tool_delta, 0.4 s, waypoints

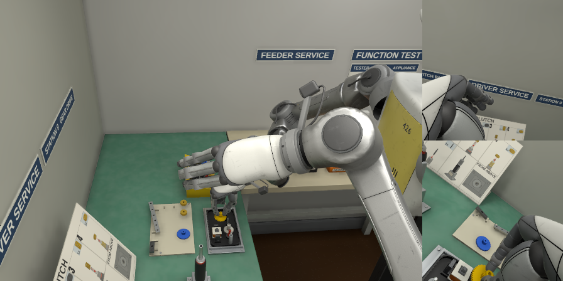R 67 877 854, -6 100 -1, -99 -7 -11, 0, tips 17 38 134, 17 61 135, 7 48 68, -11 47 60. L 26 381 495, -32 67 67, 91 3 41, 104, tips 9 10 133, 25 -112 135, 7 -113 135, -11 -113 131. Camera 1776, 2 56 83, 100 -4 0

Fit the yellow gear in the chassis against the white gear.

R486470511501500500501t501507497i501493497m500500500r500500500 L500500500500500500500
